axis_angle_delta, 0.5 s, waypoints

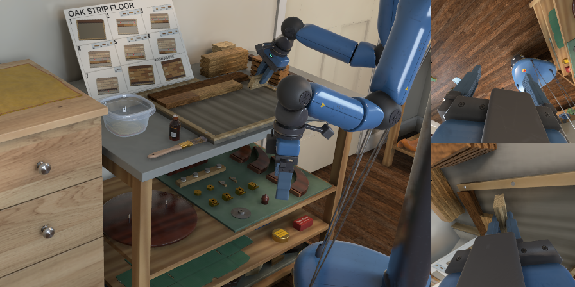R 423 -348 868, 37 -23 -90, -65 63 -43, 18. L 380 457 918, 0 0 -100, 0 -100 0, 94. Base. Camera 500 1690 1626, 3 -89 -45, -100 -7 7

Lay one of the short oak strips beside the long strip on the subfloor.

right position: -0.5 1.1 -1.5; rotation: -0.15 -0.99 0.08 2.8; gripper: 4.4
left position: 0.0 0.0 0.0
base: 0.0 0.0 0.0
